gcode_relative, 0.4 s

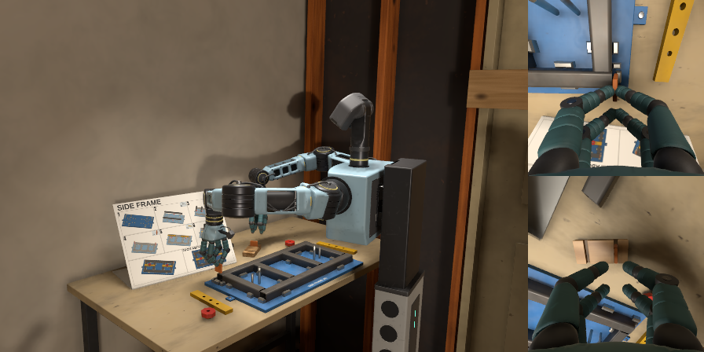R 508 -93 944, 1 0 -100, 29 -96 0, 18, tips 18 -17 131, 19 17 131, -19 17 131, -19 -17 131. L 450 279 938, 1 0 -100, 20 98 0, 0, tips 18 6 130, 19 -9 130, -19 -5 130, -19 5 130. Base. Camera -485 1487 1531, 51 -84 -19, -85 -52 1

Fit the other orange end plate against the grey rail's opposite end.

T1 G91 G1 X0.0 Y0.0 Z0.0 A0.0 B0.0 C0.0 S18.1
T2 G91 G1 X-0.6 Y0.8 Z-9.5 A-0.1 B0.0 C0.5 S0.0
